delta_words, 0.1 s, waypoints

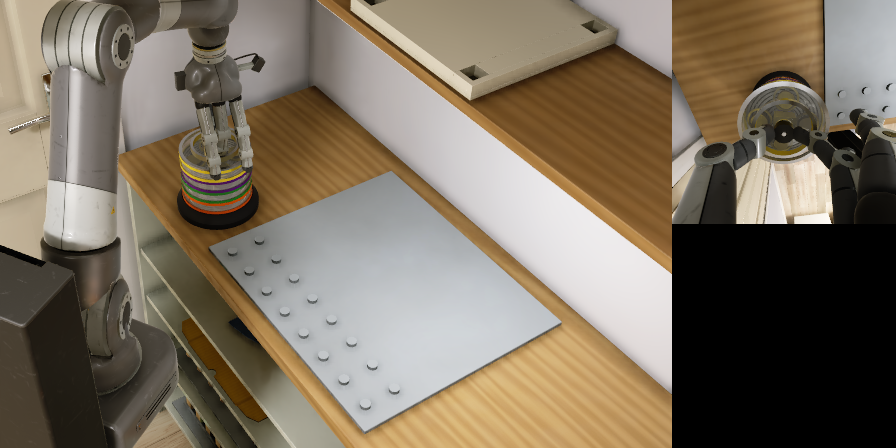R -184 1122 1484, 1 100 -2, 40 -2 -92, 21, tips 0 -23 175, 30 94 176, 0 21 178, -30 95 177. Base. Camera 1283, 3 67 74, 100 -4 0

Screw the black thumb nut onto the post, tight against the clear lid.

R cw 8 close 15t500523490i500500500m500463482r500500500 B501500500
